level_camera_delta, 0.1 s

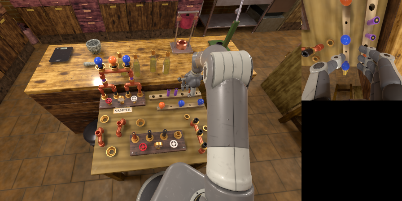R 264 752 600, -1 100 3, -10 -3 99, 36, tips 0 -31 176, 30 28 178, 0 28 178, -30 29 178. Base. Head 32 55. Camera 923, 0 82 57, 100 0 0

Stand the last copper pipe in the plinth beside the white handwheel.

R528506544502500500499t500500500i500500500m500500499r500500500 B500500500 E499500
